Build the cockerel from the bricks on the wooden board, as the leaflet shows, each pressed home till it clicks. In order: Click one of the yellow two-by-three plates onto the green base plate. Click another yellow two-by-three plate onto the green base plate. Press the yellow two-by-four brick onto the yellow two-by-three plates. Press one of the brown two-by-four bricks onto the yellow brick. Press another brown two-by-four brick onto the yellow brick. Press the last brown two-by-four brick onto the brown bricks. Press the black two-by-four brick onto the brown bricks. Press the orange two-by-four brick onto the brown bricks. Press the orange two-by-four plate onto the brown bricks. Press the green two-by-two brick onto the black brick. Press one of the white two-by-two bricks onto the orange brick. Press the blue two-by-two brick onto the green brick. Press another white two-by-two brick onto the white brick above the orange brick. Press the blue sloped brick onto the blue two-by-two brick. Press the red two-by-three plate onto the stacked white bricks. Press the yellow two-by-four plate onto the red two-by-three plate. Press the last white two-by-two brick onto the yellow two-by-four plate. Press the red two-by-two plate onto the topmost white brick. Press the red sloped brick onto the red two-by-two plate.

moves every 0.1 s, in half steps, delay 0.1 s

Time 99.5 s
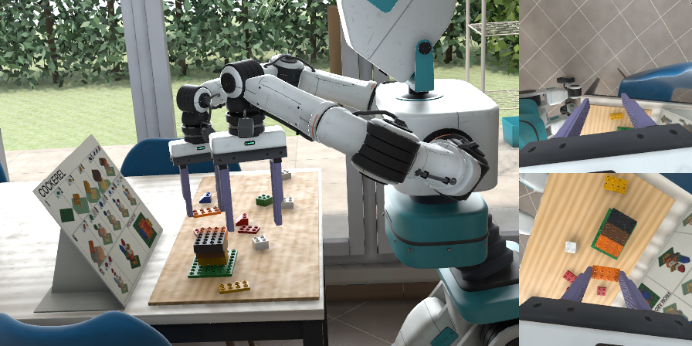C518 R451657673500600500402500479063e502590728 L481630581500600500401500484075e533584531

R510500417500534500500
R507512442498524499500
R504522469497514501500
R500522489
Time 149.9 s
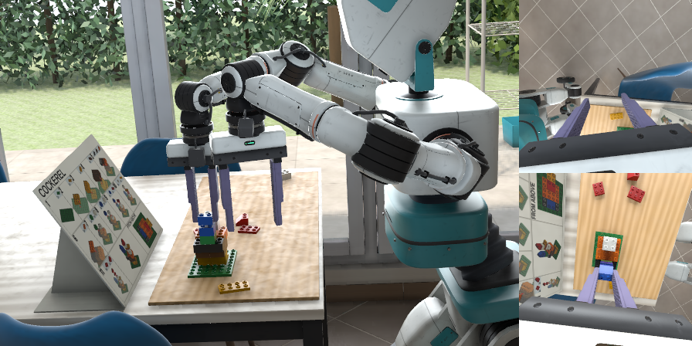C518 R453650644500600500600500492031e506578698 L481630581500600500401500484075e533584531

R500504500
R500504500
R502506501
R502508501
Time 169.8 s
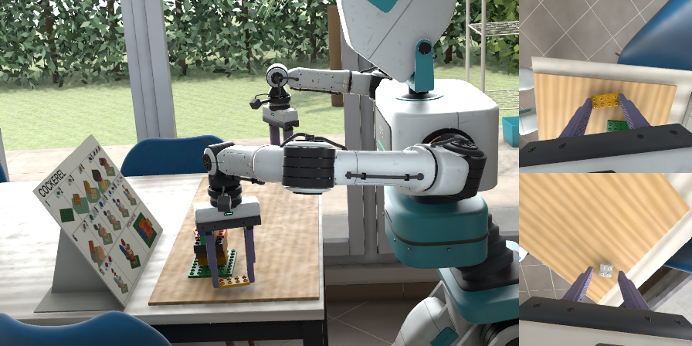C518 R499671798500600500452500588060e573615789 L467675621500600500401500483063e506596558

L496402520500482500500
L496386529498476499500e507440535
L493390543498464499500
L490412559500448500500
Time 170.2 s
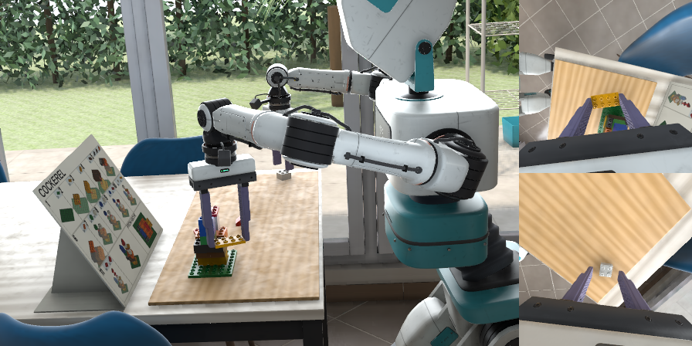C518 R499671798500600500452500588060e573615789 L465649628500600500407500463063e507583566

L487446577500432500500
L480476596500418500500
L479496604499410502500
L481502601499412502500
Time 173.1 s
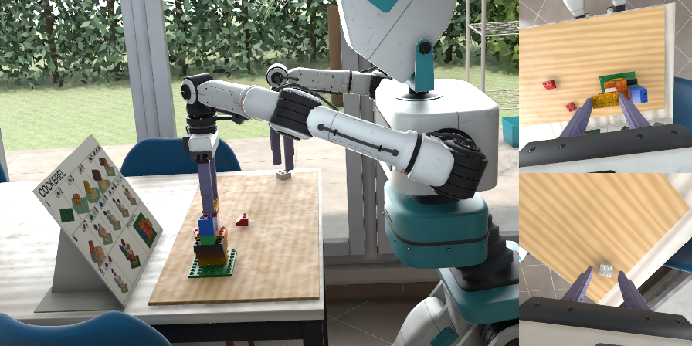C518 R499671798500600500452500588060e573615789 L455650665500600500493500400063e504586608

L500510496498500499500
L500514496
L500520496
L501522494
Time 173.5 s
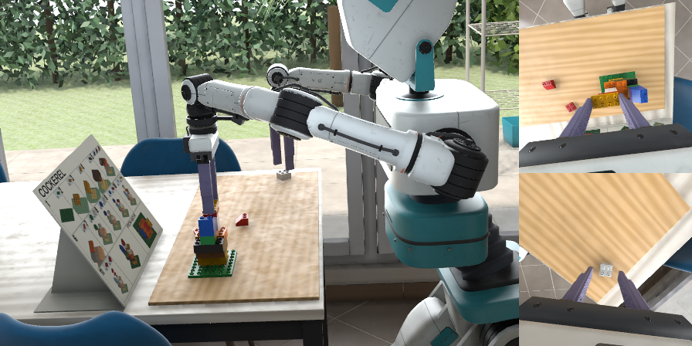C518 R500671798500600500452500588060e573615789 L455650665500600500493500400063e504586608

L501524494
L501520494496500498500
hold
L500510496498500499500
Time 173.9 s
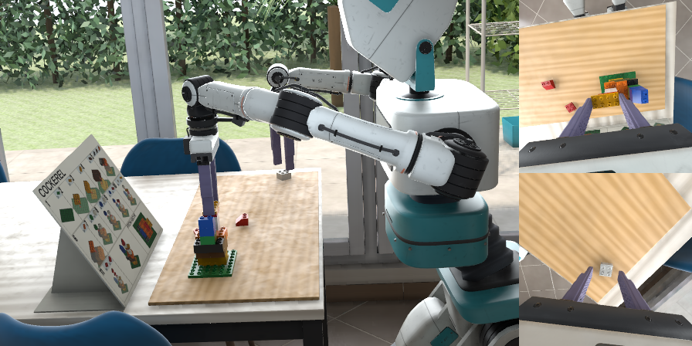C518 R500671798500600500452500588060e573615789 L455651665500600500493500400063e503586608

L500502500500500500500
L500500500
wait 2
L500500500500500500513
hold
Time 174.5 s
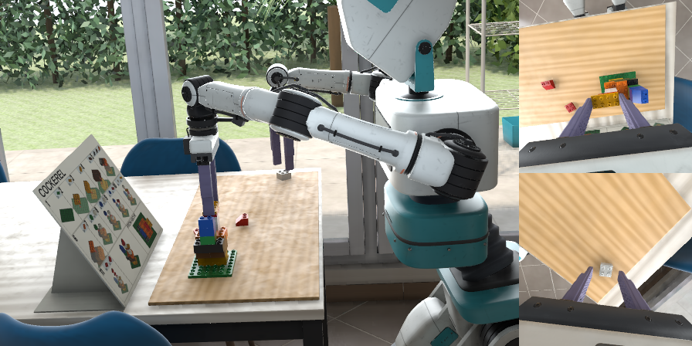C518 R499671798500600500452500588060e573615789 L455651665500600500493500400063e504586607

hold
hold
hold
hold
L500488500
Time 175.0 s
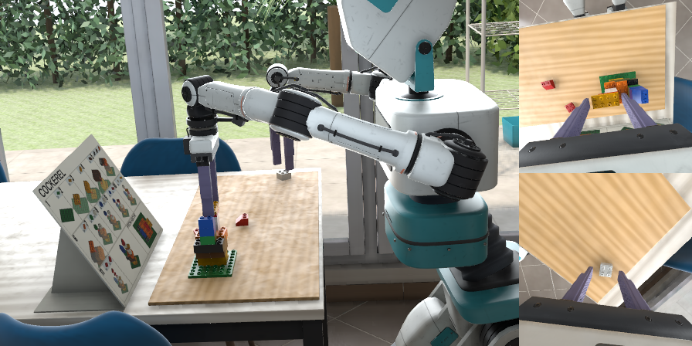C518 R499671798500600500452500588060e573615789 L455651665500600500493500400076e504586607

L501466498
L511452481
L524450449e509452439
L536454422
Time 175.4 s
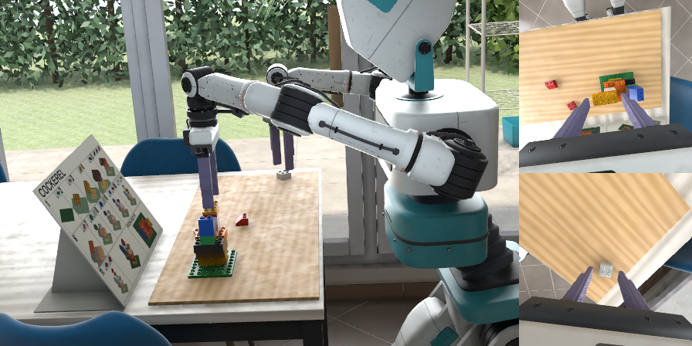C518 R499671798500600500452500588060e573615789 L457643662500600500493500400076e505580601

L545462406
L550468399
L549470395
L549472395
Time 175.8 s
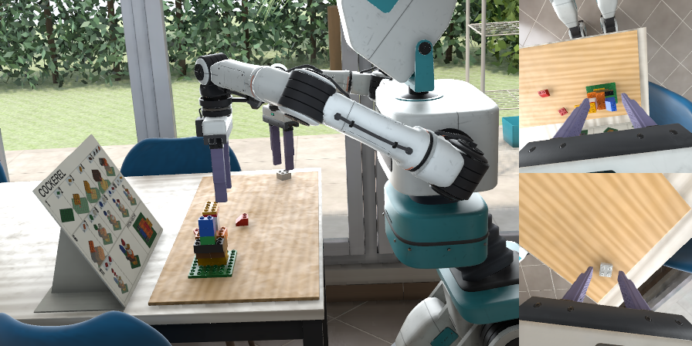C518 R499671798500600500452500588060e573615789 L467635641499600501493501400076e511571576

L551472396
L551472396
L549474395e555496408
L547482401
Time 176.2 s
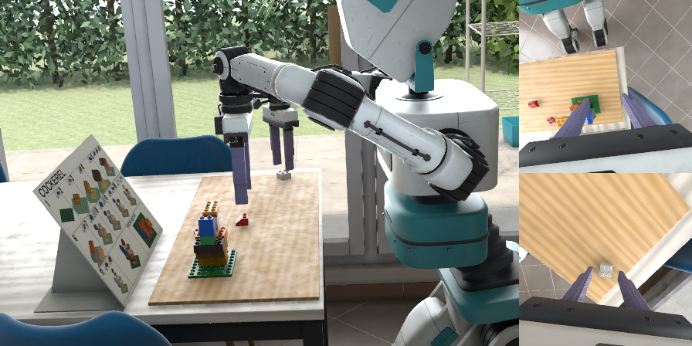C518 R499671798500600500452500588060e573615789 L477629621499600501493501400076e519570558

L542492413
L529506436
L518518464
L509520484
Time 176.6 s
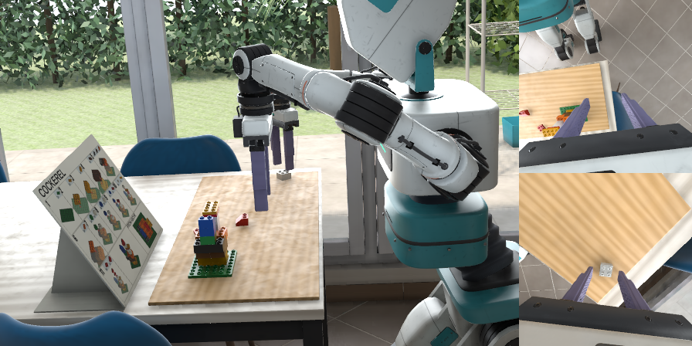C518 R499671798500600500452500588060e573615789 L486627603499600501493501400076e530572542

hold
hold
L500500500
hold
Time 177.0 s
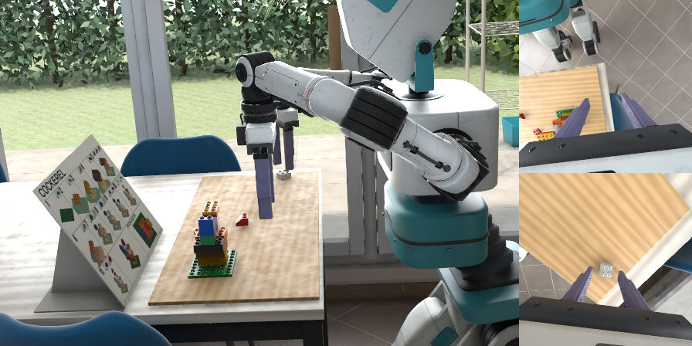C518 R499671798500600500452500588060e573615789 L487630601500600500493500400076e530573540

hold
R500524500500500500484
R499546502
R499538502500498500500
R500516500
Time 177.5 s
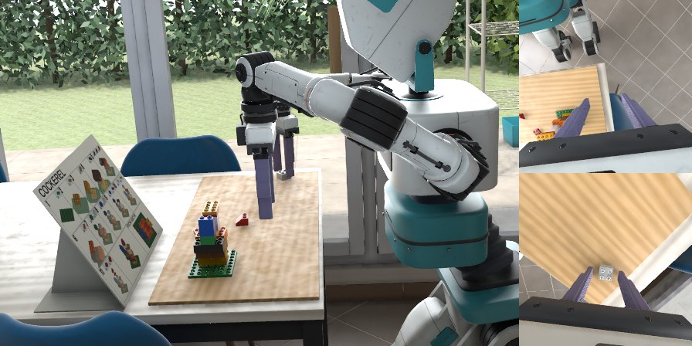C518 R499678798500600500452500588052e573615789 L487630601500600500493500400076e530574540

R500504500
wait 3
R500500500500500500460
R500500500500500500460
R500500500500500500460
hold
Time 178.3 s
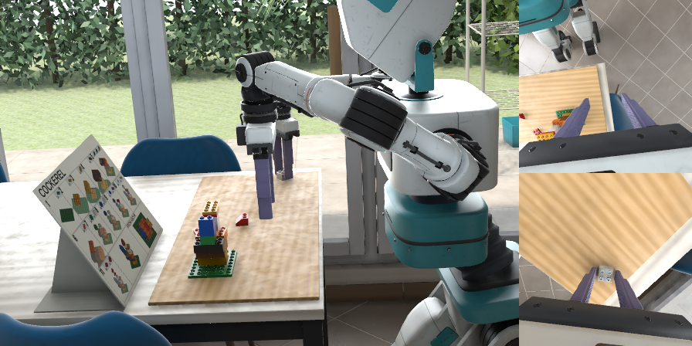C518 R499678798500600500452500587044e574615789 L487630601500600500493500400076e530574540

hold
R500500500500500500490
R499490497500500500490
R500472496500500500490
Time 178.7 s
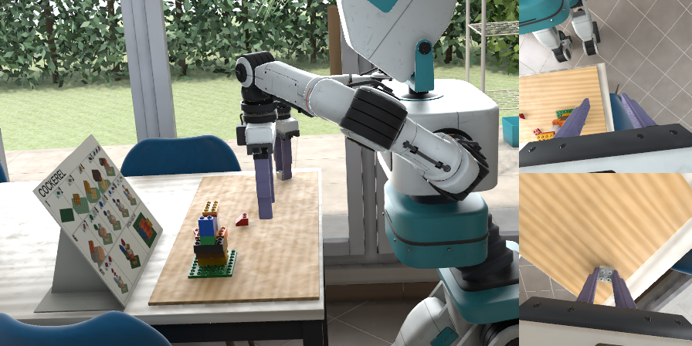C518 R499678798500600500452500587031e574615789 L487630601500600500493500400076e530574540

R492458477500496500500
R482456446500488500500
R470458418500482500500
R464464395498478499500
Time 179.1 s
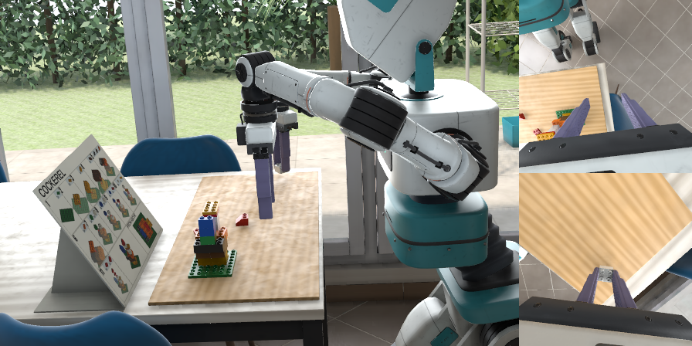C518 R497670792500600501448499585031e572614789 L487630601500600500493500400076e530573540

R460470385498476499500
R460472380498476499500e444454489
R460472380498476499500
R459470382497476501500
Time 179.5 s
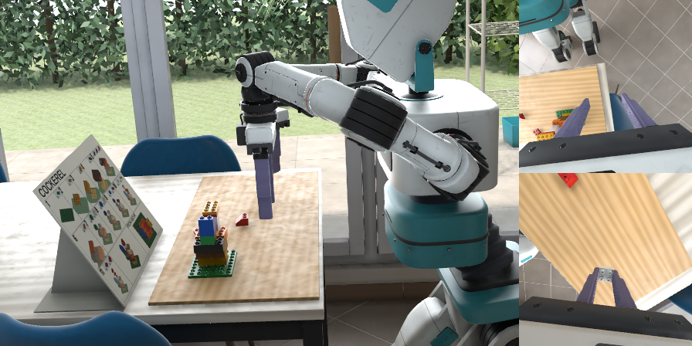C518 R488662764500600501432499573031e557603786 L487630601500600500493500400076e530574540

R460474380497474501500
R458474380497474501500
R458474380498476499500e420448453
R457472382498476499500e420446442
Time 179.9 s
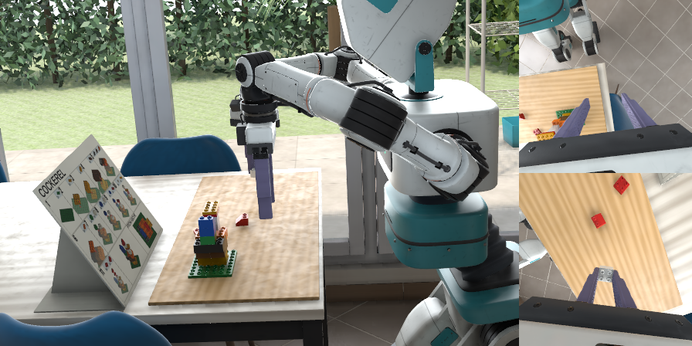C518 R480656738501600501419500558031e539592777 L487630601500600500493500400076e530573540

R457472382499476502500
R460472380499474502500
R460472380497474501500
R457474382497476501500
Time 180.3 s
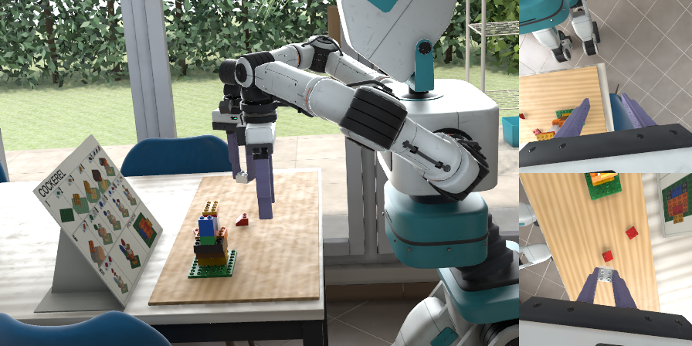C518 R471650711501600501409500542031e522583761 L487630601500600500493500400076e530573540

R457474382497476501500e440474407
R459472382499474502500
R460472385499476502500
R460478389499478502500
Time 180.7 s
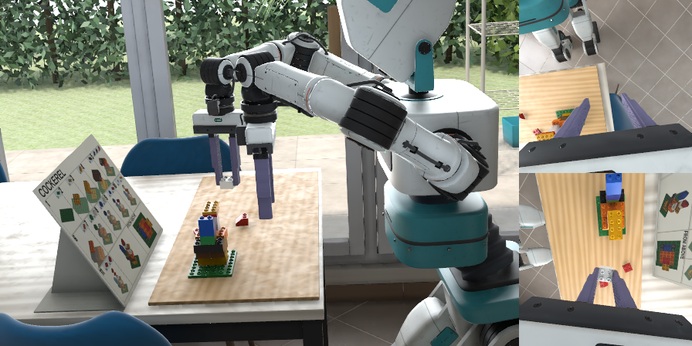C518 R462644684501600501403501523031e510579738 L487630601500600500493500400076e530573540

R464486402499478502500
R471496416499482502500
R480510441499488502500 L500500500
R487520470
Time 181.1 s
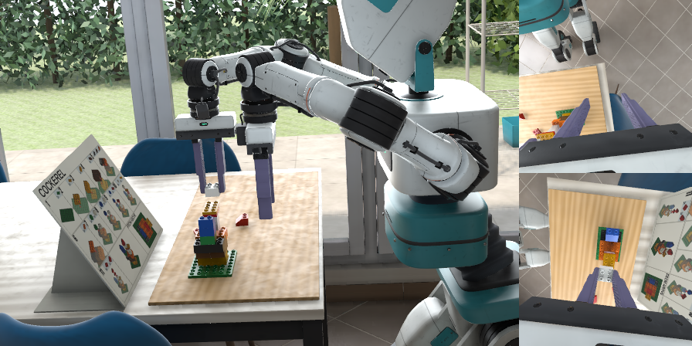C518 R456642665501600501400501510031e505580721 L487630601500600500493500400076e530573540

R493522491499498502500
R498512499
R499504502
hold
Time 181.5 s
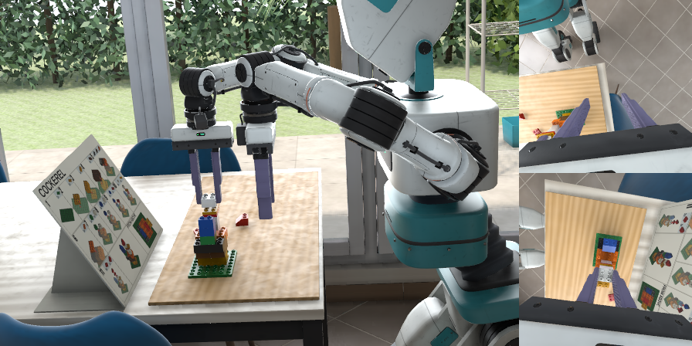C518 R455645661500600501400500507031e503583718 L487630601500600500493500400076e530573540

hold
hold
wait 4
R501504498
R501508498
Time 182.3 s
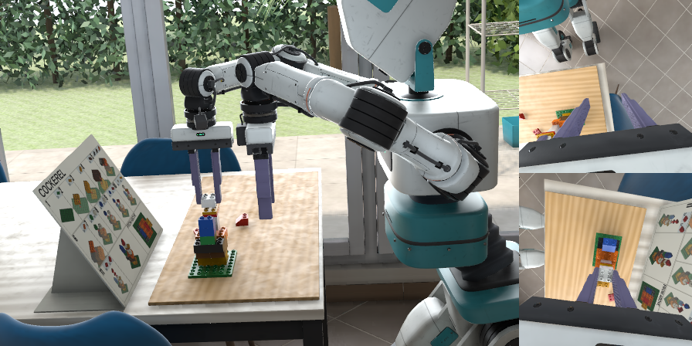C518 R455645661500600500400500507031e503583718 L487630601500600500493500400076e530574540

hold
R500504500
R500504500
R500506500
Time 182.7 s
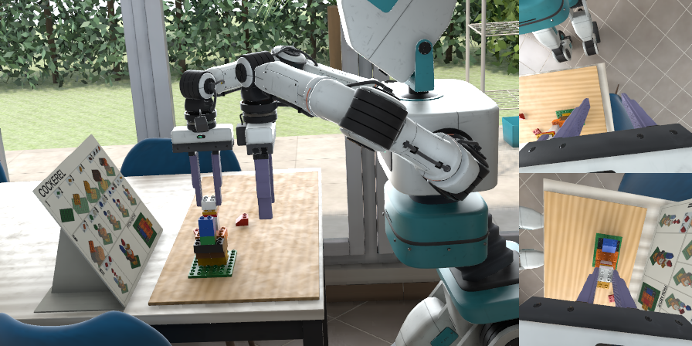C518 R455647661500600500400500507031e503583718 L487630601500600500493500400076e530574540

R503506499
R503508499
R501512498
R501516498
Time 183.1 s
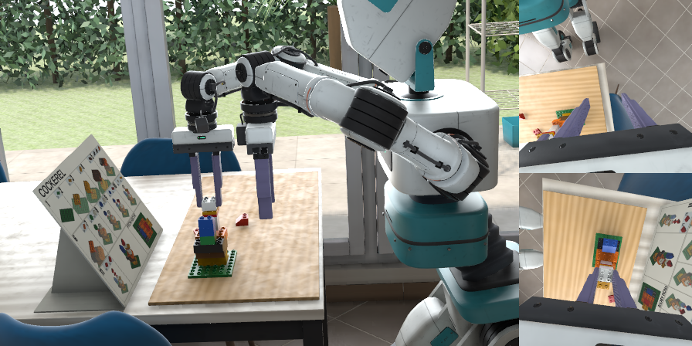C518 R455647661500600500400500507031e503583718 L487630601500600500493500400076e530573540

R503518499
R503518499
R502516496499498497500
R501514498
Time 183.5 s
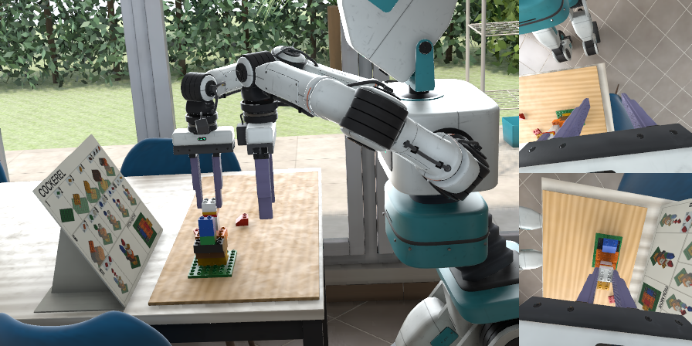C518 R455648661500600500400500507031e503584718 L487630601500600500493500400076e530574540

R501508498
R500502500500500500500
hold
hold
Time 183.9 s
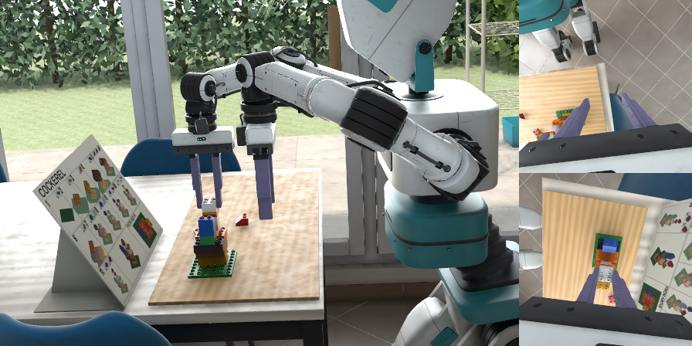C518 R455648661500600500400500507031e503584718 L487630601500600500493500400076e530574540

R500500500500500500513
hold
hold
hold
R500496500
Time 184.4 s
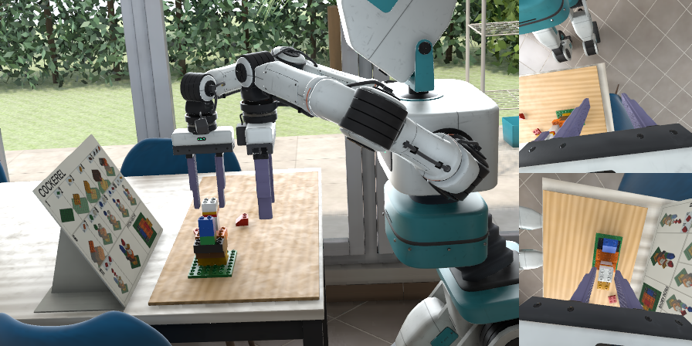C518 R455648661500600500400500507044e503584718 L487630601500600500493500400076e530574540

R500476500
R499454506500504500500
R491458535500530500500e513476514
R483476571500560500500e516480539
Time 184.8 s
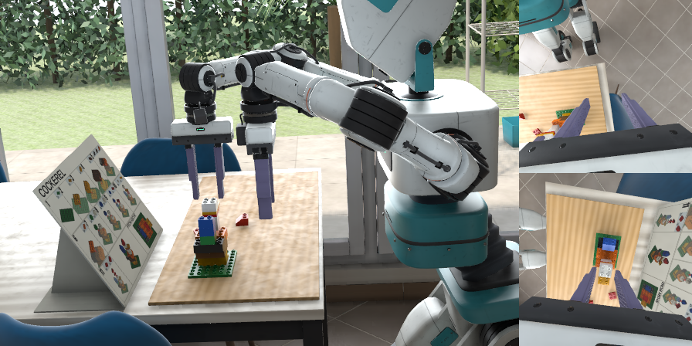C518 R455641662500600500401500511044e504582718 L487630601500600500493500400076e530574540

R476508596500580500500e513496560
R475538604500588500500e511510566
R474568600500584500500e507524564
R478586591500576500500e504530556
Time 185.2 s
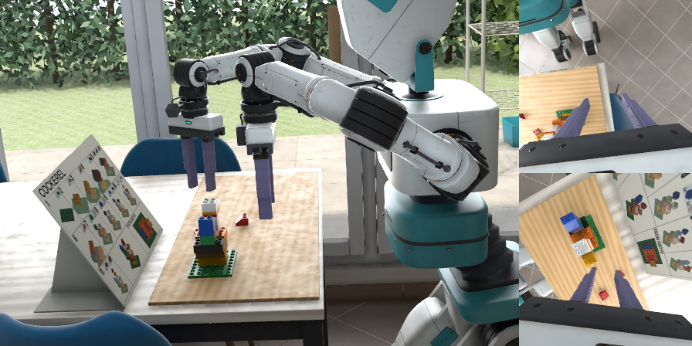C518 R449646683500600500425500567044e506580730 L487630601500600500493500400076e530574540

R481588579500566500500
R484584567500556500500
R489572545500538500500
R494556524502522501500
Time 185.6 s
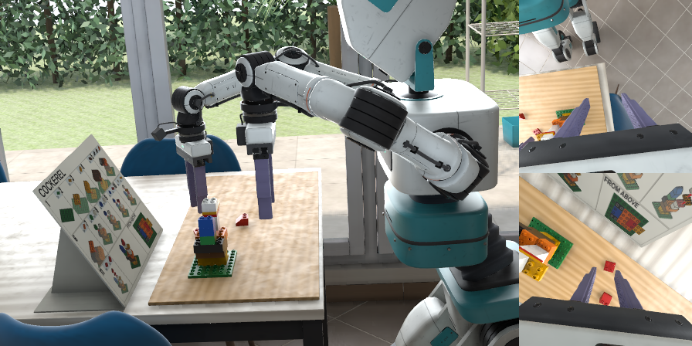C518 R445665700501600500464501593044e507588740 L487630601500600500493500400076e530573540

R498532510502510501500
R498514504
hold
hold
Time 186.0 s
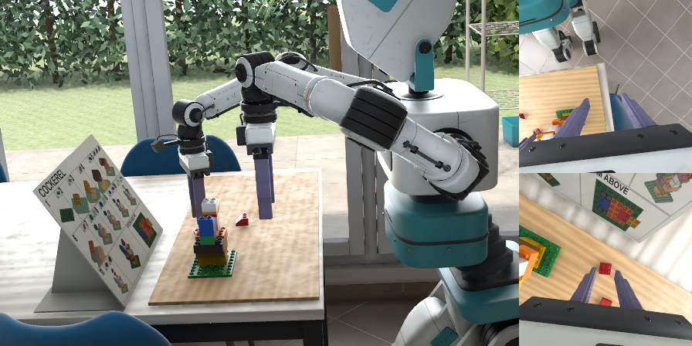C518 R444671702500600500471500596044e506591742 L487630601500600500493500400076e530573540

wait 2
R501514498
R501530498
R500538500
R500534500
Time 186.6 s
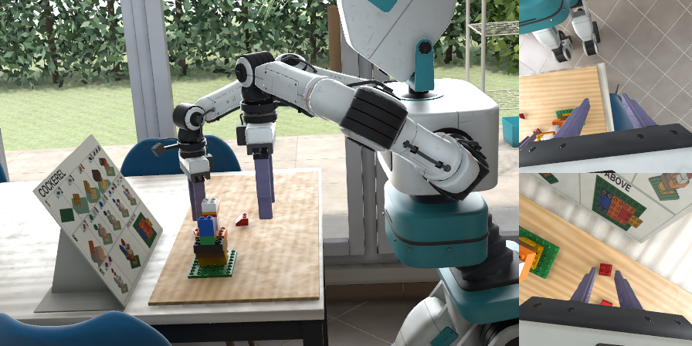C518 R444675702500600500471500596044e506594742 L487630601500600500493500400076e530573540

R500522500
R500510500
hold
hold
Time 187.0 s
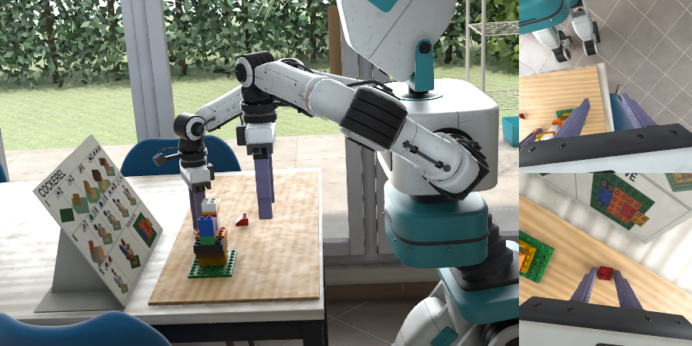C518 R444679701500600500471500596044e505595742 L487630601500600500493500400076e530573540

hold
R500500500500498500460
R500500500500498500460
R500500500500500500460
hold
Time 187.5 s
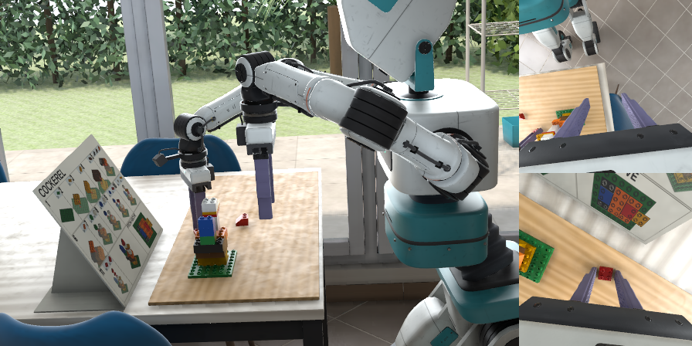C518 R444679702500600500470500595044e505595742 L487630601500600500493500400076e530573540

hold
R500500500500500500469
hold
hold
R500490500
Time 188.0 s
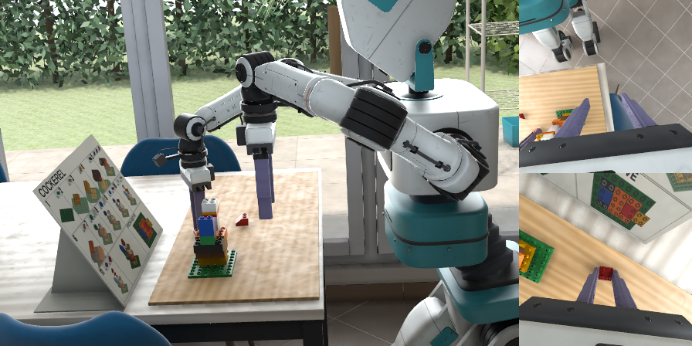C518 R444679702500600500470500595031e505595742 L487630601500600500493500400076e530573540

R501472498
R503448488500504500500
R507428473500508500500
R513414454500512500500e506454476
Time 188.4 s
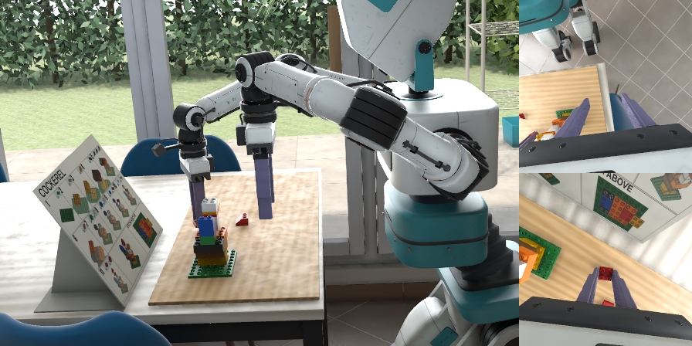C518 R445669699500600500473500596031e506590741 L487630601500600500493500400076e530573540

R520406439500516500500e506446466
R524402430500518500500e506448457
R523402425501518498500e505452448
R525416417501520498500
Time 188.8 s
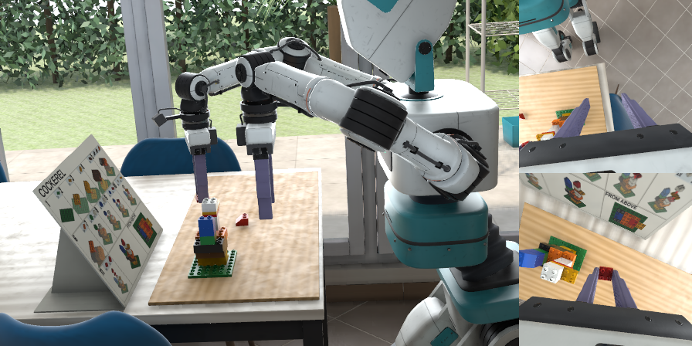C518 R450647684500600500486500599032e508579732 L487630601500600500493500400076e530574540

R527438407500524500500
R528464410500524500500
R525486421498520499500
R516504444498514499500
